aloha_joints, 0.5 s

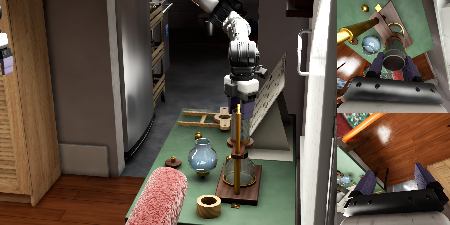R joints 65 11 -74 82 64 -97 67, 537 12 379, 0 0 -100, 0 -100 0, 94. L joints -22 53 27 81 56 -85 126, 272 690 246, 0 0 -100, 51 86 -1, 48. Torso joints 538. Base. Camera 1733 1199 845, -83 -42 -36, -44 90 -3
[-0.379, 0.920, 0.463, 1.414, 0.982, -1.487, 2.204, 0.51, 1.133, 0.186, -1.285, 1.438, 1.115, -1.695, 1.161, 1.00, 0.538, 0.000, 0.000, 0.000]

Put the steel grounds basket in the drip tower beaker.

[-0.378, 0.920, 0.462, 1.412, 0.981, -1.486, 2.203, 0.93, 1.133, 0.186, -1.285, 1.438, 1.115, -1.695, 1.161, 1.00, 0.538, 0.000, 0.000, 0.000]
